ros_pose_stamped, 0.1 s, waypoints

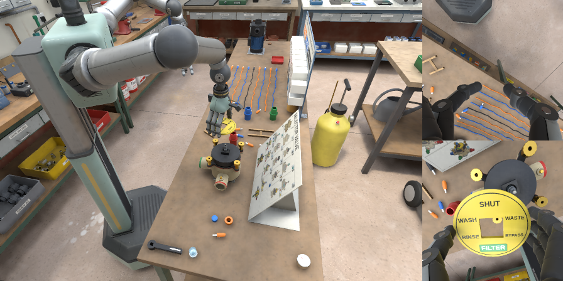R 507 -227 245, 1 2 -100, -76 -66 -2, 111, tips 0 -66 146, 23 59 147, 0 63 146, -23 58 147. L 455 302 285, 0 1 -100, -1 100 1, 32, tips 0 26 145, 23 -103 129, 0 -24 147, -23 -100 131. Base. Camera 270 -1000 857, 18 74 -65, 96 -27 -5
right_pose: {position: {x: 0.5071, y: -0.2269, z: 0.2453}, orientation: {x: -0.910, y: 0.415, z: -0.001, w: 0.009}}
right_gripper: {position: 0.1111}
right_thumb: {thumb_x: 0.0000, thumb_y: -0.0660, thumb_z: 0.1457}
right_index: {index_x: 0.0230, index_y: 0.0592, index_z: 0.1467}
right_middle: {middle_x: 0.0000, middle_y: 0.0629, middle_z: 0.1464}
right_ring: {ring_x: -0.0230, ring_y: 0.0584, ring_z: 0.1468}
left_pose: {position: {x: 0.4551, y: 0.3021, z: 0.2849}, orientation: {x: -0.003, y: 1.000, z: 0.003, w: 0.001}}
left_gripper: {position: 0.0321}
left_thumb: {thumb_x: 0.0000, thumb_y: 0.0257, thumb_z: 0.1450}
left_index: {index_x: 0.0230, index_y: -0.1031, index_z: 0.1287}
left_middle: {middle_x: 0.0000, middle_y: -0.0241, middle_z: 0.1465}
left_ring: {ring_x: -0.0230, ring_y: -0.1003, ring_z: 0.1313}
base: {forward: 0.0000, left: 0.0000, turn_left: 0.000}

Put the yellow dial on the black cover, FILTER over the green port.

right_pose: {position: {x: 0.5016, y: -0.2816, z: 0.2335}, orientation: {x: -0.963, y: 0.269, z: -0.003, w: 0.004}}
right_gripper: {position: 0.0963}
right_thumb: {thumb_x: 0.0000, thumb_y: -0.0547, thumb_z: 0.1478}
right_index: {index_x: 0.0230, index_y: 0.0542, index_z: 0.1480}
right_middle: {middle_x: 0.0000, middle_y: 0.0556, middle_z: 0.1477}
right_ring: {ring_x: -0.0230, ring_y: 0.0534, ring_z: 0.1478}
left_pose: {position: {x: 0.4549, y: 0.3025, z: 0.2852}, orientation: {x: -0.001, y: 1.000, z: 0.004, w: 0.001}}
left_gripper: {position: 0.0324}
left_thumb: {thumb_x: 0.0000, thumb_y: 0.0261, thumb_z: 0.1451}
left_index: {index_x: 0.0230, index_y: -0.1030, index_z: 0.1287}
left_middle: {middle_x: 0.0000, middle_y: -0.0236, middle_z: 0.1465}
left_ring: {ring_x: -0.0230, ring_y: -0.1033, ring_z: 0.1284}
